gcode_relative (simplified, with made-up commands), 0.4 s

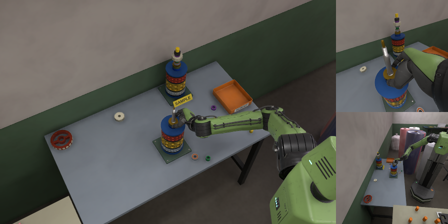R 451 -519 235, 63 -8 -77, -16 -99 -3, 20, tips 12 24 124, 16 74 125, 6 45 63, -11 43 56. Base. Camera 465 398 1590, 1 -58 -81, -100 -4 2

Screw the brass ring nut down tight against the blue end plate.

G91 G1 X-0.1 Y0.1 Z0.3 A0.3 B0.4 C-1.4 S6.1
M100 (thumb) -3.8 -18.2 12.0
M100 (index) -5.4 20.9 14.9
